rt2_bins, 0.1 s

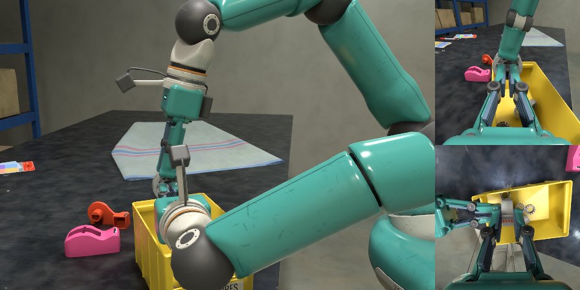R 576 -240 244, 24 -4 -97, -17 -99 0, 18. L 581 -216 207, -17 -99 0, -99 17 0, 4. Camera 791 421 444, -41 -88 -23, -91 42 0

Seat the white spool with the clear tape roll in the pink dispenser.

0 128 128 128 128 128 128 230 128 128 128 128 128 128 213
